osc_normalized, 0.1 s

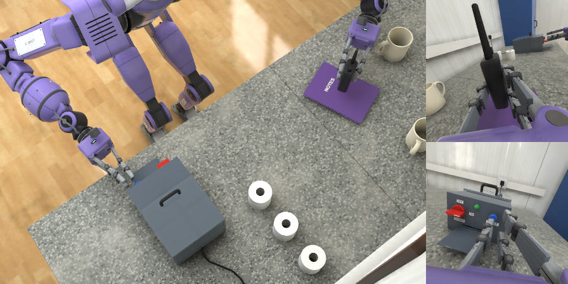R 458 -367 910, 99 14 -7, 14 -99 0, 16. L 599 384 934, 50 -85 -17, -86 -51 0, 33. Camera 1073 -405 2370, -34 20 -92, 59 81 -5

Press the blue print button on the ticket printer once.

[0.000, 0.000, 0.000, 0.000, 0.000, 0.000, 0.75, 0.000, 0.000, 0.000, 0.000, 0.000, 0.000, 1.00]
